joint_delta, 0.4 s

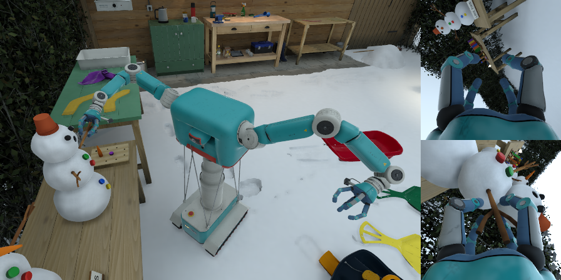R joints 124 113 -124 114 151 -18 -39, 516 -399 367, 77 52 -36, 43 -2 90, 36, tips 0 -25 122, 29 0 123, 0 24 123, -23 0 123. L joints 32 132 -116 72 46 99 66, 152 712 336, 82 -39 -42, -49 -11 -86, 56, tips 0 34 123, 34 0 123, 0 -35 123, -35 0 123. Torso joints 305. Base. Camera 835 623 1028, -62 -48 -62, -62 79 1

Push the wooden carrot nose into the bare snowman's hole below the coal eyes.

R479618594520392372600507t500497501i500500500m500504500r494500500 L500500500500500500500501t500499500i500500500m500500500r499500500 B500500500
